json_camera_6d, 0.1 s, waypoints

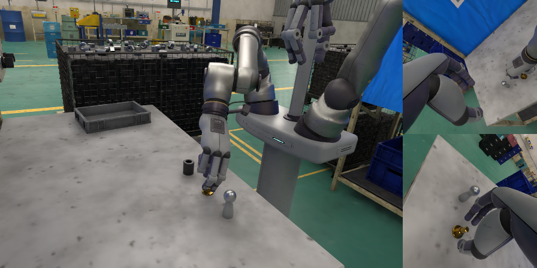R 18 107 687, -26 90 36, 13 40 -91, 40, tips 17 23 136, 25 80 138, 5 80 138, -11 30 88. L 201 -148 538, 1 96 27, 85 -15 50, 46, tips 16 -20 137, 25 -83 138, 6 -82 138, -11 -31 88. Camera 405, 6 -92 -39
{"right": {"position": [0.018, 0.107, 0.687], "rotation": [0.956, 0.195, 0.219, 0.126, 0.401, -0.908], "gripper": 0.040, "thumb": [0.017, 0.023, 0.136], "index": [0.025, 0.080, 0.138], "middle": [0.005, 0.080, 0.138], "ring": [-0.011, 0.030, 0.088]}, "left": {"position": [0.201, -0.148, 0.538], "rotation": [-0.526, -0.225, 0.820, 0.850, -0.154, 0.504], "gripper": 0.046, "thumb": [0.016, -0.020, 0.137], "index": [0.025, -0.083, 0.138], "middle": [0.006, -0.082, 0.138], "ring": [-0.011, -0.031, 0.088]}}

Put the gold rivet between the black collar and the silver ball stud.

{"right": {"position": [0.020, 0.076, 0.674], "rotation": [0.956, 0.195, 0.219, 0.126, 0.400, -0.908], "gripper": 0.040, "thumb": [0.017, 0.024, 0.137], "index": [0.025, 0.080, 0.138], "middle": [0.005, 0.080, 0.137], "ring": [-0.011, 0.030, 0.087]}, "left": {"position": [0.201, -0.148, 0.538], "rotation": [-0.532, -0.216, 0.819, 0.847, -0.156, 0.509], "gripper": 0.047, "thumb": [0.016, -0.020, 0.137], "index": [0.025, -0.083, 0.138], "middle": [0.005, -0.082, 0.138], "ring": [-0.011, -0.031, 0.088]}}
